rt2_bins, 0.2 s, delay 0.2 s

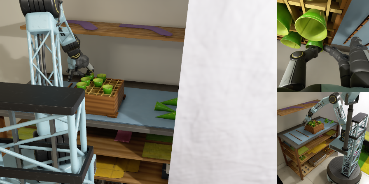R 769 84 160, 56 -11 -82, 1 99 -12, 0, tips 0 -13 175, 30 94 178, 0 10 177, -30 108 170. Base. Camera -720 -345 781, 90 7 -43, 9 -99 4

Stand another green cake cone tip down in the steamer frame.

0 128 128 128 128 128 128 201 128 124 129 128 131 125 128 133 129 128 128 128 128 128 128
